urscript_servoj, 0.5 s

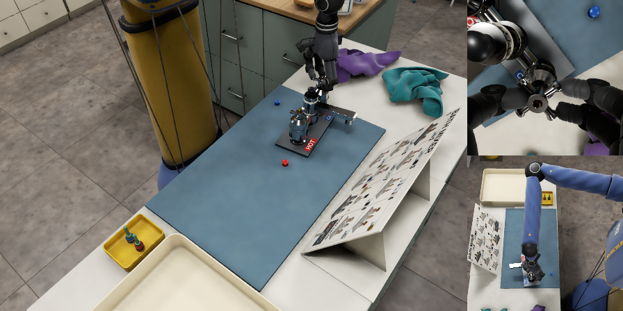R joints 93 9 -111 109 -70 -5 35, 589 112 133, 0 0 -100, -90 43 0, 30, tips 0 -28 159, 15 25 160, -15 23 160. Torso joints 887. Camera 1189 -670 885, -54 39 -74, 64 76 -7
servoj([1.6157, 0.1494, -1.9391, 1.9103, -1.2141, -0.0821, 0.6144])
rq_move(205)
set_thumb([0.000, -0.028, 0.159])
set_index([0.015, 0.025, 0.160])
set_middle([-0.015, 0.023, 0.160])
set_torso([0.887])

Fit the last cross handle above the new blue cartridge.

servoj([1.5897, 0.1443, -1.9590, 1.8901, -1.1970, -0.1078, 0.5990])
rq_move(230)
set_thumb([0.000, -0.020, 0.156])
set_index([0.015, 0.017, 0.156])
set_middle([-0.015, 0.018, 0.158])
set_torso([0.898])
